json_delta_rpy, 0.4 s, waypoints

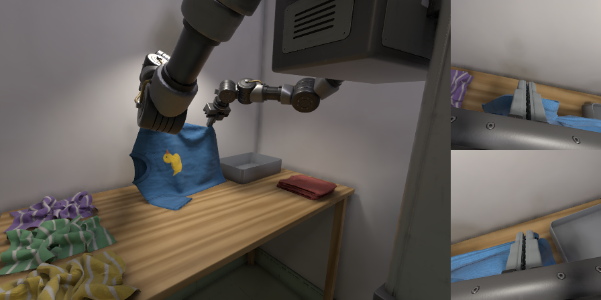R 762 -15 291, 71 4 -70, 5 -100 0, 3. L 744 260 367, 70 10 -70, 14 -99 0, 3. Base. Camera -194 462 391, 84 -50 -21, -51 -86 2

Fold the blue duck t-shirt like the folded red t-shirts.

{"right": {"position": {"x": 2.9, "y": 0.5, "z": 48.2}, "rotation": {"roll": 0.5, "pitch": -5.4, "yaw": 1.4}, "grip": 0.01}, "left": {"position": {"x": -1.0, "y": 0.9, "z": 48.8}, "rotation": {"roll": 0.8, "pitch": -5.4, "yaw": -0.1}, "grip": 0.00}}
